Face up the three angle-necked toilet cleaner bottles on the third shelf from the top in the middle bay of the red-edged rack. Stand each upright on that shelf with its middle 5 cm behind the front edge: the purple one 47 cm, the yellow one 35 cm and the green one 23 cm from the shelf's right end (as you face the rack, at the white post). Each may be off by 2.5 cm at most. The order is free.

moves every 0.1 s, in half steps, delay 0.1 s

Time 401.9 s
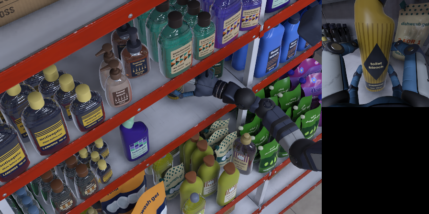C554 R497841532413502549536571561088t500445646i549504646m505549646r449495646e592842450

R502488500
R500476500i475481493m484478495
R498464500
R498466501m483477494r524518494
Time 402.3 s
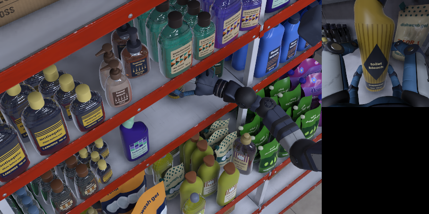C554 R498839532413502549536571561088t500445646i549504646m504549646r449496647e592842450

R500480502
hold
R500496500t501518498m482477494r524519494
hold
hold
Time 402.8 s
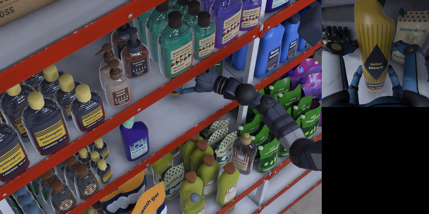C554 R498836532413502549536570561088t500445646i549504646m504549646r449496647e592842450

Rt501518497i476480493m481477493r525519493
hold
hold
hold
hold
